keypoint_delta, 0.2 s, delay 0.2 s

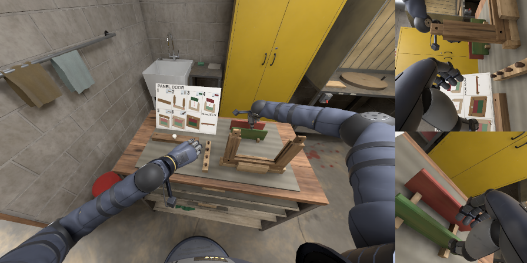R 318 540 576, 23 97 -3, 15 0 99, 32, tips 15 24 125, 21 70 125, 4 71 125, -13 71 122, -27 73 109. L -43 463 324, -9 68 72, -93 21 -31, 68, tips 15 -5 124, 21 -88 125, 4 -89 125, -12 -89 122, -27 -89 109. Base. Head -5 46. Camera 676, 0 72 70, 100 0 0

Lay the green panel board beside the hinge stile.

R500512500501500504500499495t500500500i500500501m500500500r500500500l500500500 L500500500504499502496501499t500501500i500500500m500500500r500500500l500498500 B500500500 E500500
